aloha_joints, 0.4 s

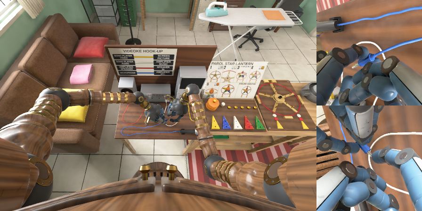R joints 38 7 -47 96 31 -106 81, 523 -88 100, -18 39 -90, 39 -81 -43, 0, tips 0 23 145, 20 0 179, 0 -24 102, -20 0 179. L joints 36 60 -123 88 98 -37 -17, 506 -38 68, -21 -58 -79, -57 73 -38, 0, tips 0 -22 146, 15 0 182, 0 24 103, -14 0 181. Torso joints 582. Base. Head 0 60. Camera 103 1 1009, 49 0 -87, 0 -100 0
[0.636, 1.052, -2.148, 1.528, 1.707, -0.649, -0.304, 0.00, 0.000, -0.022, 0.146, 0.015, 0.000, 0.182, 0.000, 0.024, 0.103, -0.014, 0.000, 0.181, 0.664, 0.120, -0.824, 1.682, 0.541, -1.854, 1.406, 0.00, 0.000, 0.023, 0.145, 0.020, 0.000, 0.179, 0.000, -0.024, 0.102, -0.020, 0.000, 0.179, 0.582, 0.000, 0.000, 0.000, 0.000, 1.051]

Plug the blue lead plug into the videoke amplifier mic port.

[0.675, 1.091, -2.208, 1.655, 1.234, -0.531, 0.286, 0.00, 0.000, -0.028, 0.138, 0.003, -0.001, 0.176, 0.000, 0.025, 0.110, -0.002, 0.000, 0.175, 0.718, 0.061, -0.854, 1.833, 0.268, -1.954, 1.211, 0.00, 0.000, 0.028, 0.137, 0.020, 0.000, 0.179, 0.000, -0.025, 0.110, -0.019, 0.000, 0.178, 0.582, 0.000, 0.000, 0.000, 0.003, 1.050]
